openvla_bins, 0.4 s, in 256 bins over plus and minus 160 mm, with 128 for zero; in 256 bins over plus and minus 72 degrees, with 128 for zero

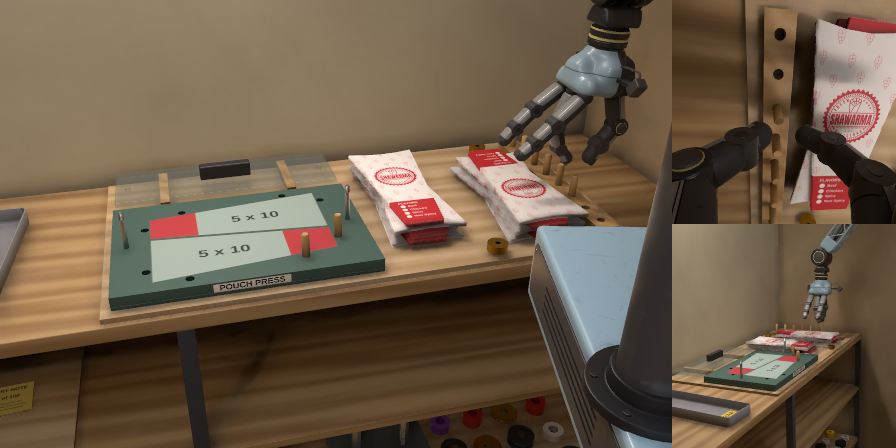R 404 -121 1184, -9 88 46, -96 4 -26, 20, tips 0 -23 176, 30 123 158, 0 21 178, -30 124 157. Camera 582, -1 -87 -49

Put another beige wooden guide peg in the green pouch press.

129 134 132 128 128 128 34 128 128 128 128 128 128 128 128 128 128 128 128
